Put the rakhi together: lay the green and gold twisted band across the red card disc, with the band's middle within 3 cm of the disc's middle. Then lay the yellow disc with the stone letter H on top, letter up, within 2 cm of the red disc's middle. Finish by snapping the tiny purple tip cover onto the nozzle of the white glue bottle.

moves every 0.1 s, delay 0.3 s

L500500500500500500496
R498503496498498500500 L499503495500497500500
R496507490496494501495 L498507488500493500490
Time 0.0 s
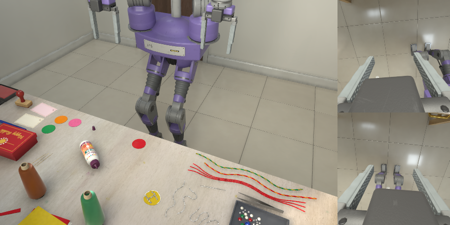C537 R448595475500600500409500542080e458511577 L542597460500600500409500542080e540505560

R493511483493490502500 L497511479500488500500
R490514477491488502497 L495514472500484500493
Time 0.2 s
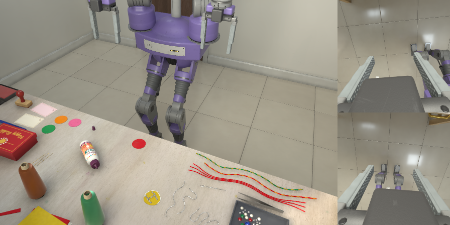C537 R448595475500600499409500542080e458511577 L542597460500600500409500541078e540505560

R489517474490486502500 L495516470500483500500
R489517474489486502497 L495517469500483500494
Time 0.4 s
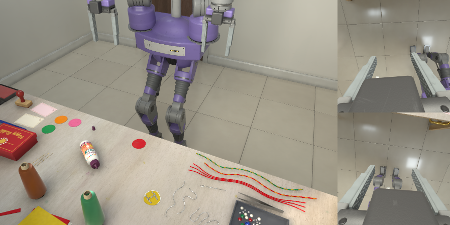C537 R447596473499600497408501538075e457511576 L541599458500600500407500537070e540506557

R490517475489486502500 L495517469500482500500
R490516474489486502497 L494517469500482500493
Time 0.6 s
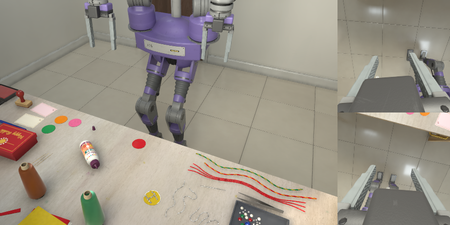C537 R444600467498599488404502527072e457512575 L540603450500600500403500523063e540507551

R489516474489485502500 L494517469499482500500
R489517474489485502497 L495517469499482500494
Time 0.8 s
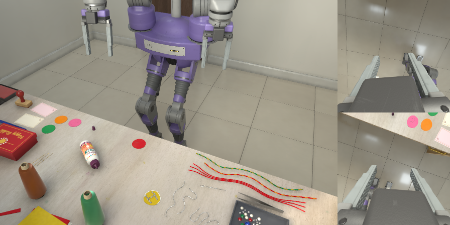C537 R442604461498598480401502516069e456513573 L539606444500600500400500510057e540510543

R489517475489486502500 L495516469500482500500
R490516474489486502497 L495516469500482500493
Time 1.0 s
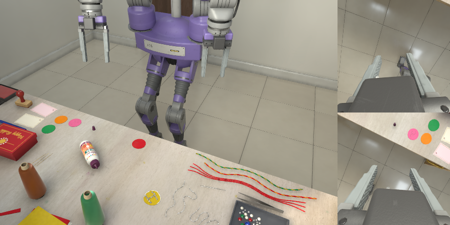C537 R440608456500596472400501505066e455514570 L538610437500600500400500496050e539513536

R489516474489486503500 L495517469500482500500
R489517474489486503497 L495517469499482500494
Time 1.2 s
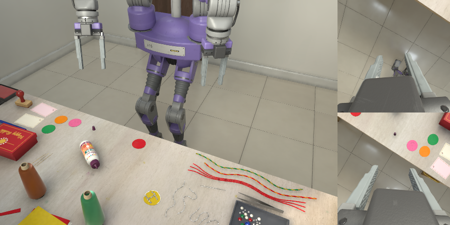C537 R437612450502593464400499494063e454516568 L536614430500600500402500482044e539516529

R489517475490486502500 L494516469499482500500
R489517475490486502497 L494516469500483500493
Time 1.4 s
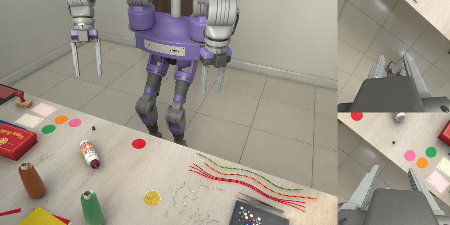C537 R435615444504590457402497483060e452518565 L535617423500600500405500468037e539521523

R489517474489486502500 L495517469500483500500
R490517474489485502500 L495517469499482500494
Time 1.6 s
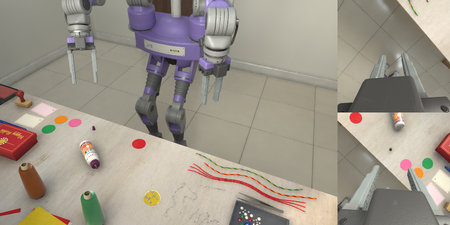C537 R432619438507587451404493473057e451521561 L534621416500600500411500455031e538526516

R491514477490487502500 L495517469499482500500
R492511482492490501500 L495518469499482500495
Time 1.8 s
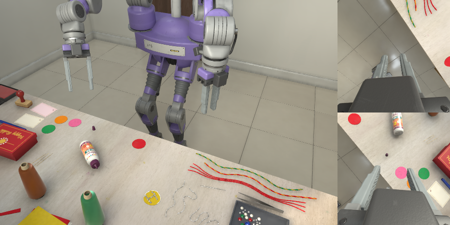C537 R430623433512583445408489463054e448525557 L533625410500600501417501444024e538532510

R495507489495493501500 L495523471500483500500
R498503496498497501497 L496529475500485500500
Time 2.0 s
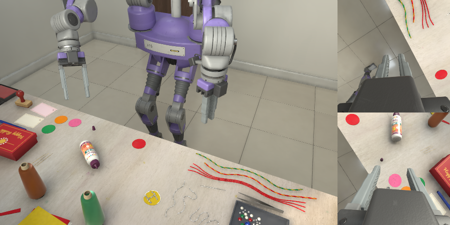C537 R428626429516579441411485456054e445529552 L532628404500600500423500436018e537538504

R500501500500500500497 L497531483499490500500
R501500500500500500497 L499528493
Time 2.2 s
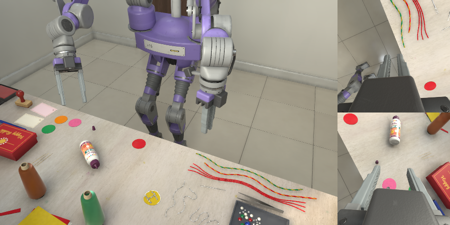C537 R426629424520575437416481450054e443533549 L530633396500600500436500423013e537547499

L500518499
L500507500
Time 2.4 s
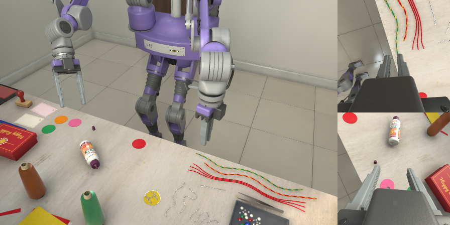C537 R426629423521575437417480449054e442535548 L529640391501600501444501417013e537557494

hold
hold
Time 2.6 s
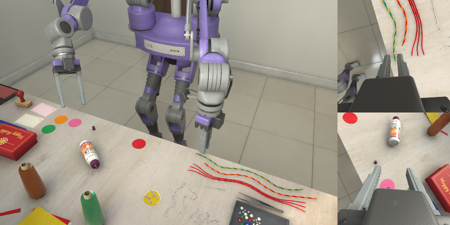C537 R426629423521575437417480448051e442535548 L529645390500600500445500416013e537562492

L500500500
hold
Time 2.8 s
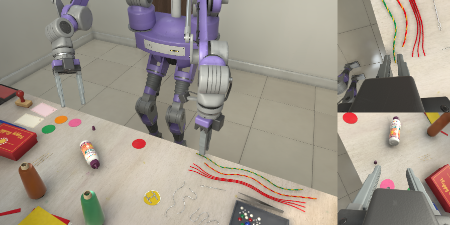C537 R426629423521575437417480448051e442535548 L529646390500600500445500416013e537563492

hold
L499505501500500501500
L498510501
L498512500
L499512500
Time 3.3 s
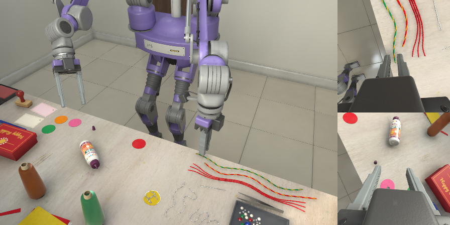C537 R426629423521575437417480448051e442535548 L529646390500600500445500416013e537563492

L500509501
L500506501
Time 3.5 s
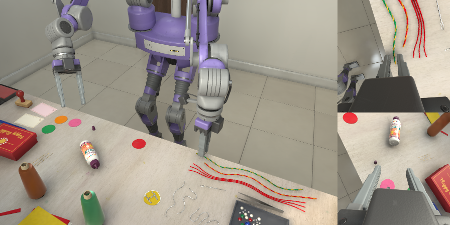C537 R426629423521575437417480449051e442535548 L529649390500600500445500416013e537563492

hold
hold
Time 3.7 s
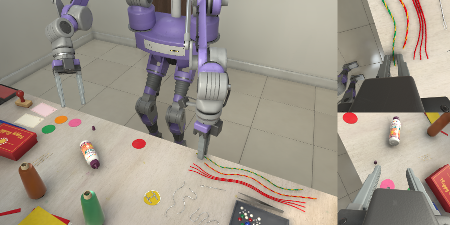C537 R426629423521575437417480448051e442535548 L529652390500600500445500416013e536564491

hold
R500500500 L500504500501500500488
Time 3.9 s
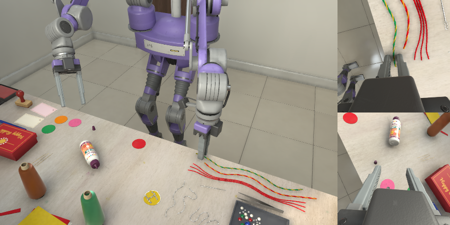C537 R426629423521575437417480449051e442535548 L529652390500600500445499416012e536564491

hold
hold
hold
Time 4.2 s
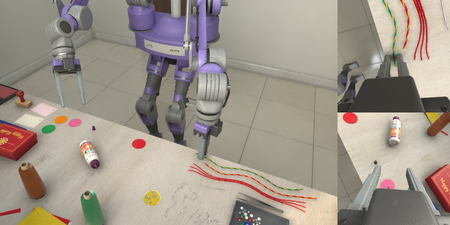C537 R426629423521575437417480449051e442535548 L529652390500600500445500416012e536564491

hold
hold
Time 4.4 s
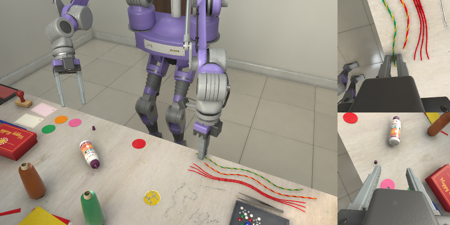C537 R426629424521575437417480449051e442535548 L529652390500600500445500416003e536565491

L499492501
L496482502
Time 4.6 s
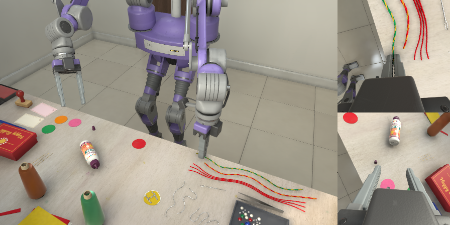C537 R426629424521575437417480449051e442535548 L529652390500600500445500416002e536565491

L491476506
L489477509
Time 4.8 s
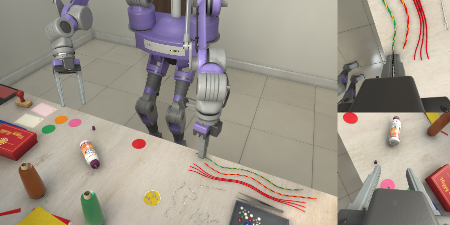C537 R426629424521575437417480449051e442535548 L529651390500600500445500416002e536565491

L492486506
hold
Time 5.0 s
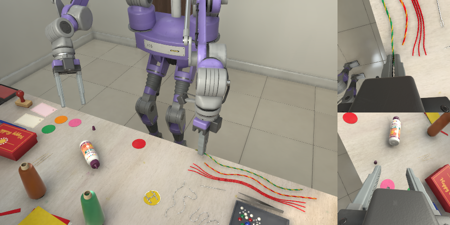C537 R426629423521575437417480448051e442535548 L527647391500600500445500416002e536563492

hold
hold
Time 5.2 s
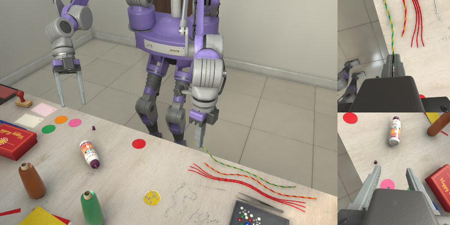C537 R426629423521575437417480449051e442535548 L525642393500600500445500416002e535558494

hold
L491497507499498500500
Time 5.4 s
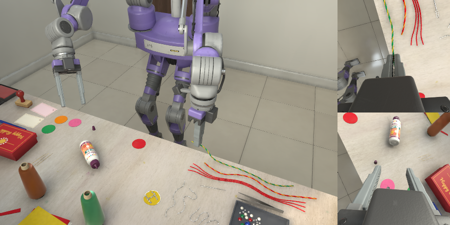C537 R426629423521575437417480448051e442535548 L525642393500600500445500416002e535557494

L480494514499496500500
L469491520499495500500
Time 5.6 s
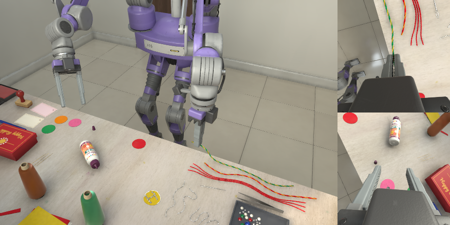C537 R426629423521575437417480448051e442535548 L525642393500600500445500416002e535557494

L462490524499494501500
L458489523499493501500
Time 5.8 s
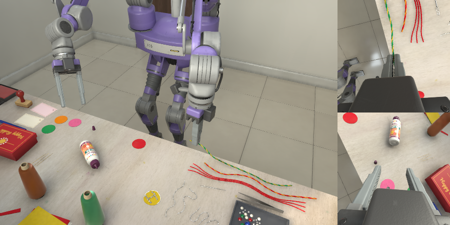C537 R426629423521575437417480448051e442535548 L522641395500600500447499415002e534555495

L457489521500493500500
L455491517500493500500
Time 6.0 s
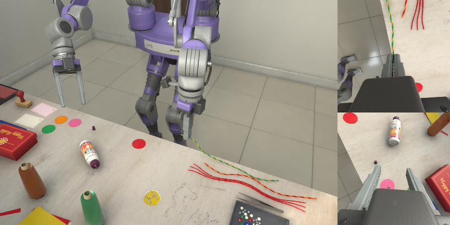C537 R426629423521575437417480448051e442535548 L515639400500600499450499413002e531549498

L454492514499492501500
L453495510499492501500
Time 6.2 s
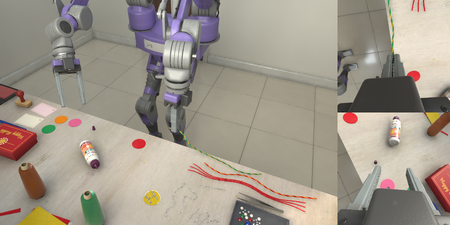C537 R426629423521575437417480448051e442535548 L505636405499600498455498411002e528544502

L452497507499493501500
L451499502499494501500
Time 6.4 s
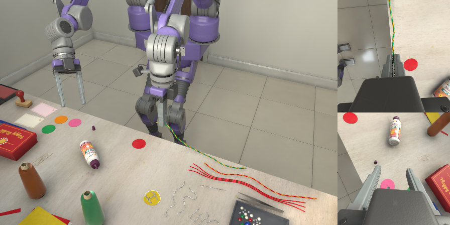C537 R426629423521575437417480449051e442535548 L495635409499600498460497408002e524542505

L450500499499494501500
L451503497499495500500
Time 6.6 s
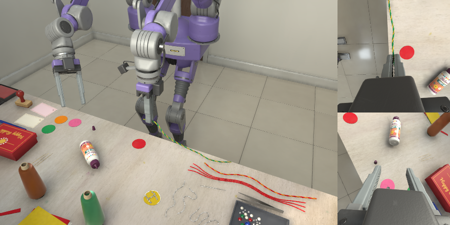C537 R426629423521575437417480449051e442535548 L485634411499600497466497406002e521541506

L454507496499497500500
L462517499499498501500
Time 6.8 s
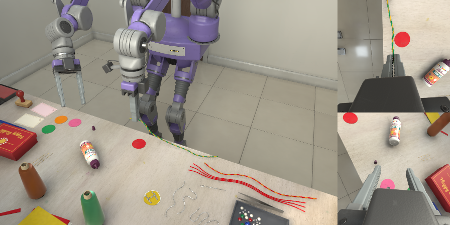C537 R426629423521575437417480449051e442535548 L474633411499600496470496405002e516544506

L469526502
L476530503
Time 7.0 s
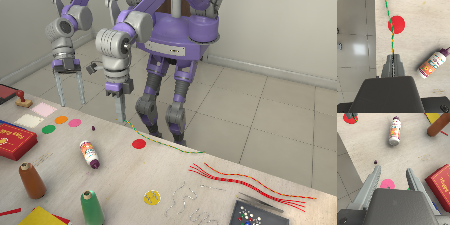C537 R426629423521575437417480449051e442535548 L463634411499600496474495404002e512549505

L482529503500500500500
L487522503
